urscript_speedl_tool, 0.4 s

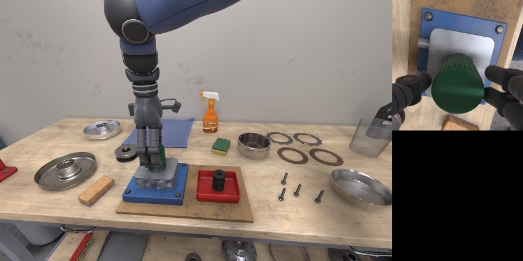R -125 287 398, 0 100 -1, 4 -1 -100, 65, tips 0 -44 177, 15 43 178, -15 43 178. Camera 432, 0 47 88, 100 0 0

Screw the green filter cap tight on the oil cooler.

speedl(in_tool([-0.002, 0.000, -0.001, -0.01, 0.02, -1.89]), a=5)
rq_move(147)
set_thumb([0.000, 0.000, 0.000])
set_index([0.000, 0.000, 0.000])
set_middle([0.000, 0.000, 0.000])
